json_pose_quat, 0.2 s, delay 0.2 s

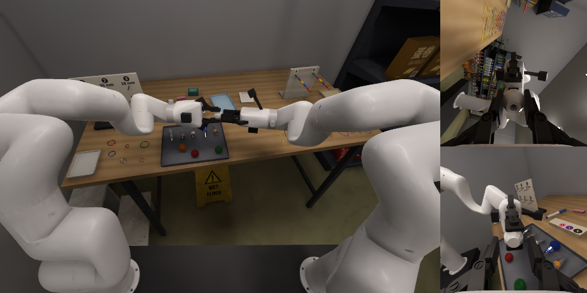R 543 -34 180, 17 99 -4, 92 -17 -34, 47. L 552 19 179, -5 -100 -1, 34 -3 94, 33. Camera -24 0 644, 66 0 -75, -1 -100 0
{"right": {"position": [0.543, -0.034, 0.180], "rotation": [0.533, -0.622, -0.362, -0.446], "gripper": 0.047}, "left": {"position": [0.552, 0.019, 0.179], "rotation": [0.689, 0.703, 0.107, -0.137], "gripper": 0.033}}

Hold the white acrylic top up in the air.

{"right": {"position": [0.546, -0.014, 0.179], "rotation": [0.532, -0.622, -0.361, -0.446]}, "left": {"position": [0.551, 0.019, 0.179], "gripper": 0.000}}
